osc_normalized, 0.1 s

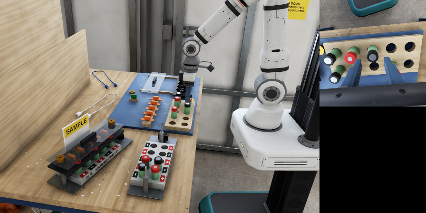R 379 -78 113, 0 0 -100, 20 98 0, 42. Camera 550 1066 667, -4 -88 -47, -100 3 2

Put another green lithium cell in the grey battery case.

[0.002, -0.001, -0.054, 0.000, 0.000, 0.000, 0.24]
